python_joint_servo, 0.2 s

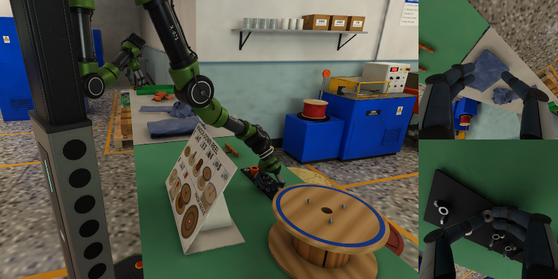R joints 10 16 43 -51 -51 -85, 515 -368 808, 1 -3 -100, -28 96 -3, 11, tips 0 -15 129, 12 13 131, -12 13 130. L joints 22 -11 135 -43 -97 -111, 365 422 1156, 21 15 -97, -20 97 11, 46, tips 0 32 146, 12 -31 146, -12 -31 146. Torso joints 843. Base. Camera -299 -888 1385, 63 69 -36, 74 -67 1
right.servo_j([0.173, 0.287, 0.749, -0.886, -0.886, -1.490])
right.gripper.move(0.011)
right.move_thumb(0.000, -0.015, 0.129)
right.move_index(0.012, 0.013, 0.131)
right.move_middle(-0.012, 0.013, 0.130)
left.servo_j([0.376, -0.201, 2.348, -0.751, -1.685, -1.942])
left.gripper.move(0.046)
left.move_thumb(0.000, 0.032, 0.146)
left.move_index(0.012, -0.031, 0.146)
left.move_middle(-0.012, -0.031, 0.146)
torso.move(0.843)
base.move(0.000, 0.000, 0.000)

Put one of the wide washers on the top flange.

right.servo_j([0.174, 0.270, 0.794, -0.868, -0.903, -1.518])
right.gripper.move(0.000)
right.move_thumb(0.000, -0.009, 0.126)
right.move_index(0.012, 0.008, 0.128)
right.move_middle(-0.012, 0.009, 0.128)
